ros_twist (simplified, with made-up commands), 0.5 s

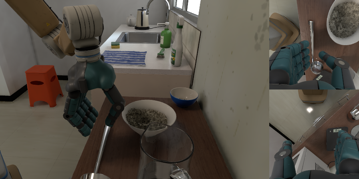R 629 28 1053, 0 0 -100, 0 100 0, 156, tips 0 -96 181, 43 93 184, 14 93 184, -14 93 184, -43 93 184. L 401 382 954, 5 4 -100, 72 69 7, 32, tips 0 30 180, 43 -27 184, 14 -27 184, -14 -27 184, -43 -27 184. Camera 799 159 1274, -66 60 -45, 67 74 1

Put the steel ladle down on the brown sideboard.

right_twist: {linear: {x: 0.000, y: 0.000, z: 0.000}, angular: {x: 0.00, y: 0.00, z: 0.00}}
right_gripper: {position: 0.156}
right_thumb: {thumb_x: 0.000, thumb_y: 0.000, thumb_z: 0.000}
right_index: {index_x: 0.000, index_y: 0.000, index_z: 0.000}
right_middle: {middle_x: 0.000, middle_y: 0.000, middle_z: 0.000}
right_ring: {ring_x: 0.000, ring_y: 0.000, ring_z: 0.000}
right_little: {little_x: 0.000, little_y: 0.000, little_z: 0.000}
left_twist: {linear: {x: -0.001, y: -0.001, z: 0.029}, angular: {x: -0.01, y: 0.03, z: 0.00}}
left_gripper: {position: 0.032}
left_thumb: {thumb_x: 0.000, thumb_y: 0.000, thumb_z: 0.000}
left_index: {index_x: 0.000, index_y: 0.000, index_z: 0.000}
left_middle: {middle_x: 0.000, middle_y: 0.000, middle_z: 0.000}
left_ring: {ring_x: 0.000, ring_y: 0.000, ring_z: 0.000}
left_little: {little_x: 0.000, little_y: 0.000, little_z: 0.000}
